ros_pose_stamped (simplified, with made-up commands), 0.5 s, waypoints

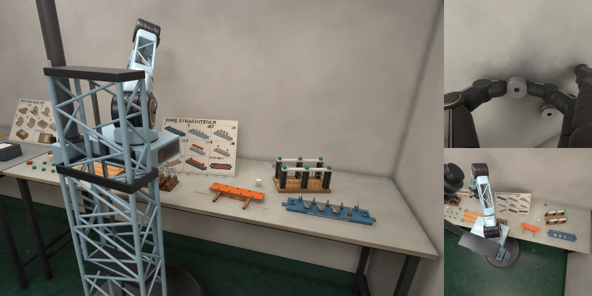R 473 446 18, 0 0 -100, 70 71 0, 28, tips 0 -29 157, 30 101 174, 0 23 159, -30 101 174. Base. Camera -694 -687 653, 85 38 -36, 41 -91 2
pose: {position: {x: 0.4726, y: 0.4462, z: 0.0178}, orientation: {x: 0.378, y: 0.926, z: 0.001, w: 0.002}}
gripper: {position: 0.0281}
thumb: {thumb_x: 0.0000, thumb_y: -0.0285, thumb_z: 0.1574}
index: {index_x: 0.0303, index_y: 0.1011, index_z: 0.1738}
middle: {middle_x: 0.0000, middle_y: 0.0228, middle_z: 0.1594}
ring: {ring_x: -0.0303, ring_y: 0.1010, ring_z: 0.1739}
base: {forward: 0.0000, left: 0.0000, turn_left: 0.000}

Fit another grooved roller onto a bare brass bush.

pose: {position: {x: 0.4723, y: 0.4411, z: 0.0793}, orientation: {x: 0.382, y: 0.924, z: 0.001, w: 0.002}}
gripper: {position: 0.0137}
thumb: {thumb_x: 0.0000, thumb_y: -0.0239, thumb_z: 0.1556}
index: {index_x: 0.0303, index_y: 0.0974, index_z: 0.1754}
middle: {middle_x: 0.0000, middle_y: 0.0153, middle_z: 0.1565}
ring: {ring_x: -0.0303, ring_y: 0.0958, ring_z: 0.1757}
base: {forward: 0.0000, left: 0.0000, turn_left: -0.001}
